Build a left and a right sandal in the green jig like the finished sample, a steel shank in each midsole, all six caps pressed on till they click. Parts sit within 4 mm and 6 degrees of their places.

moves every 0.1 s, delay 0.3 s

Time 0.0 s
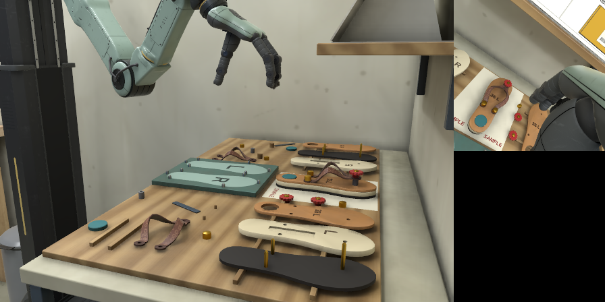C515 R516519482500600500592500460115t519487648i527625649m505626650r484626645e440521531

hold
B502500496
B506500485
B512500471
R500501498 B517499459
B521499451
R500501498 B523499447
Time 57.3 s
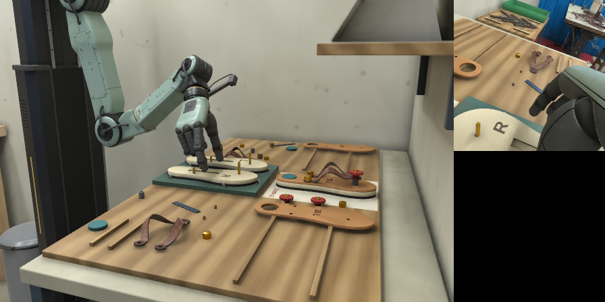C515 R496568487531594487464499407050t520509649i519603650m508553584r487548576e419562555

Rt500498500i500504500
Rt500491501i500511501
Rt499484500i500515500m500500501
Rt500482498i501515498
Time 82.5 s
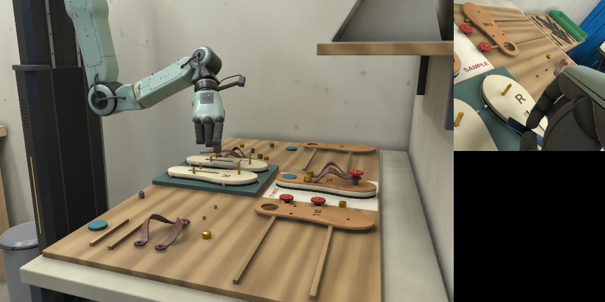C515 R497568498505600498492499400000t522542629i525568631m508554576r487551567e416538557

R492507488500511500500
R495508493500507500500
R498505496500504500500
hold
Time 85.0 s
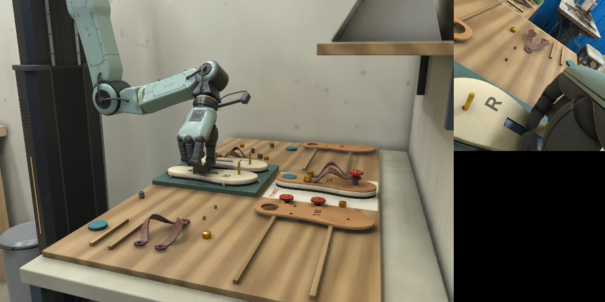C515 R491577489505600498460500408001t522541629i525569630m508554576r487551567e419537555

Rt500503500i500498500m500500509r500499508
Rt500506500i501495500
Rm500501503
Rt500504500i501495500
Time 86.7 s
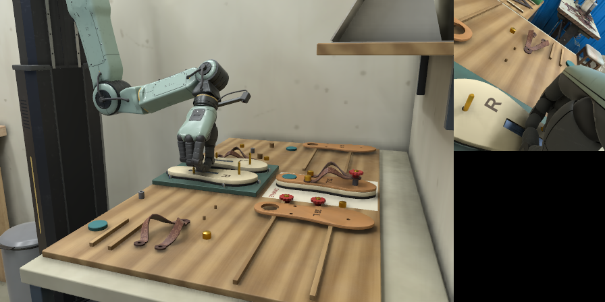C515 R492573488505600498460500408000t522547628i525564631m508552585r486548576e421537554

R535488465498499495500
R537493463498499495500
R537496463498499495500
R537500463497498494500
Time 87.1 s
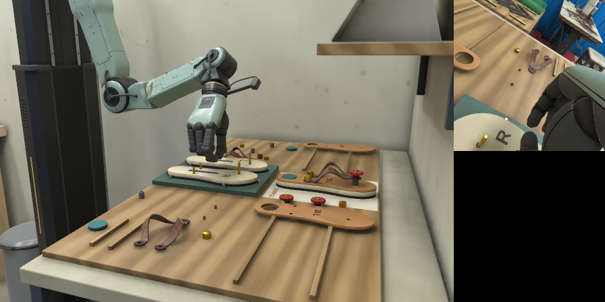C515 R503567478511599496461500408002t522541628i524572631m508552589r486548580e433533547

R536503464497498494500
R533508467497499495500
R528511471498499495500
R519514481498499496500
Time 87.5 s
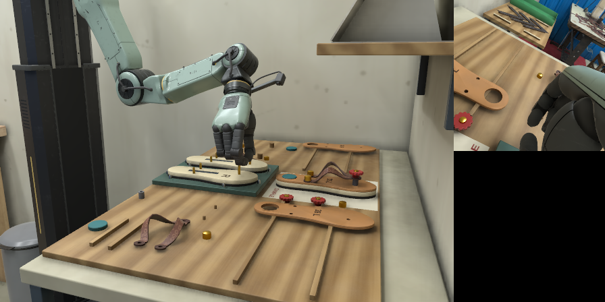C515 R520566462518598493463500407003t522540628i524572631m508552590r486548580e445525537

R511514490
R505509496
hold
hold
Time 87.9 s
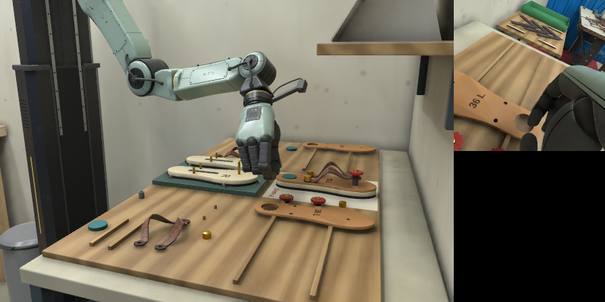C515 R531571451523597491464500407003t522540628i524572631m508552590r486548580e452519531

hold
Rt501496506i499506507
Rt500482516i496521517
Rt502463520i496540518
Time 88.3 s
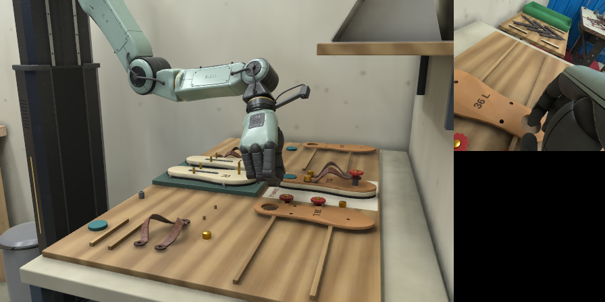C515 R532572450524597491464500407003t522540628i524572631m508552590r486548580e452519531

Rt499459513i498539509
Rt499469503i500528499
Rt496483498
Ri500505499
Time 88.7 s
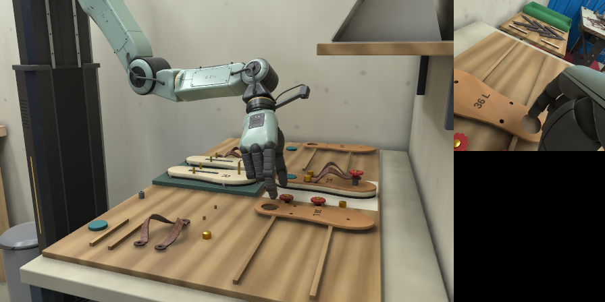C515 R532572450524597491464500407059t523504650i519613651m508552590r486548580e452519531

hold
hold
hold
R505497495500500499500t500505502i500497501
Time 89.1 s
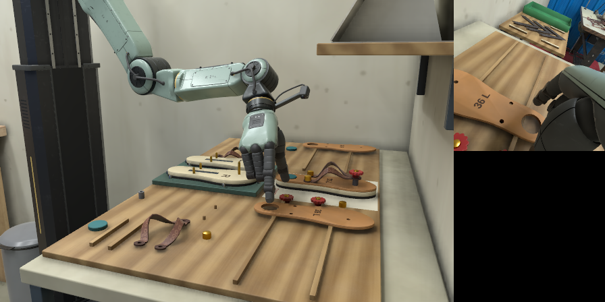C515 R532572450524597491464500407083t519487647i520625648m508552590r486548580e452519531

R512494488499500498500t501508502i500494502
R519493480499500497500t501510501i500491501
R524495475499500496500t500509500i500490501
R525497474498499496500t500508500i500490500
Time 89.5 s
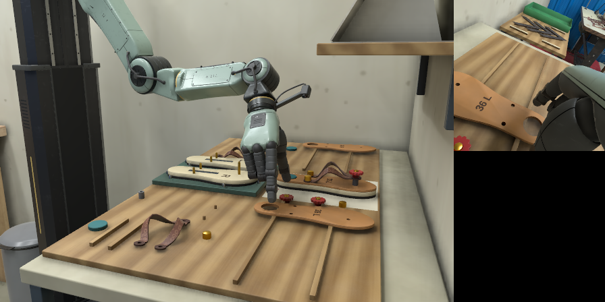C515 R535571448525596490464500407077t519491649i520622649m508552590r486548580e454517529

R523498477498499496500i500496500
R518499482t500503498i500497499
R513501488499500498500t500501499i500497499
R506501494i499500500
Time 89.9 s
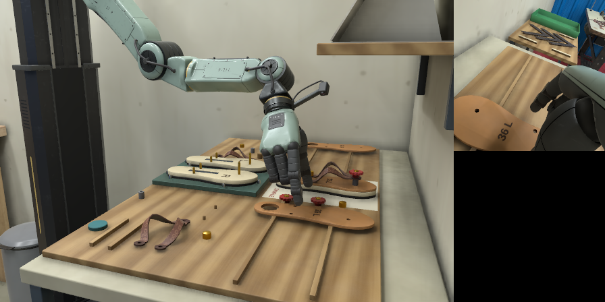C515 R546569437531595489465500406059t520502649i520610650m508552590r486548580e464506521

Rt500506501i500494501m500500498r500500499
Rt500502500i500498500m500501500r500501500
Rr500501500
Rm500500501r500500501
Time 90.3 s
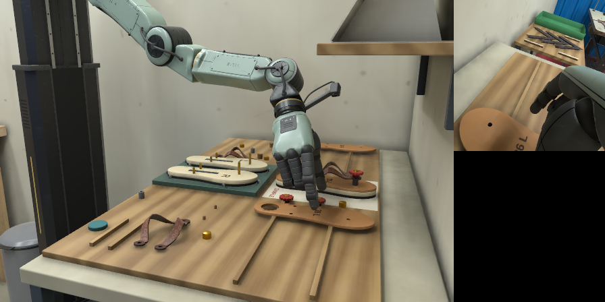C515 R549570434532594488465500406053t520506649i519605650m508552589r486548579e468500518

Ri500501500r500499500
Re499506501
R500499500e498513502
Re497519502
Re497520502
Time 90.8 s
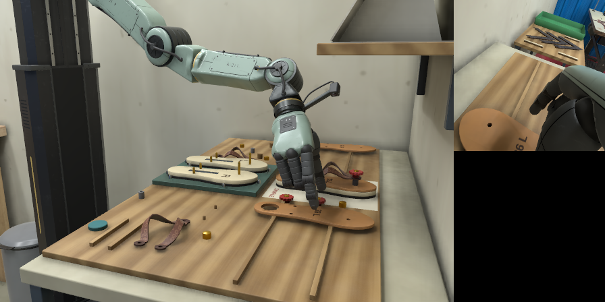C515 R549570434532594488465500406054t520506648i519606650m508552590r486548580e467501518

Re498520501
Re499519501
R500500500e499518501
Re499514500
